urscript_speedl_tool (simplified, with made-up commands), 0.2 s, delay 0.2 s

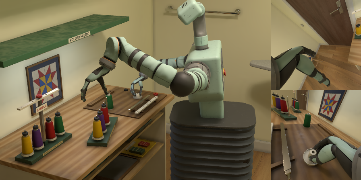R -11 912 2416, 8 87 -49, -99 1 -16, 18, tips 12 26 105, 18 57 106, 3 55 105. L -170 554 1464, 0 100 0, 84 0 54, 81, tips 13 10 103, 18 -89 104, 3 -90 105. Base. Camera 948, -1 34 94, 100 3 0

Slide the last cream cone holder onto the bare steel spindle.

right: speedl(in_tool([0.207, 0.101, -0.043, -0.10, 0.00, 0.15]), a=5)
right: rq_move(246)
right: set_thumb([0.004, 0.010, -0.003])
right: set_index([-0.001, -0.006, 0.000])
right: set_middle([0.000, 0.000, 0.000])
left: speedl(in_tool([-0.001, 0.001, -0.001, 0.00, 0.00, 0.00]), a=5)
left: rq_move(0)
left: set_thumb([0.000, 0.000, 0.000])
left: set_index([0.000, 0.000, 0.000])
left: set_middle([0.000, 0.000, 0.000])
set_base([0.000, 0.000, 0.00])
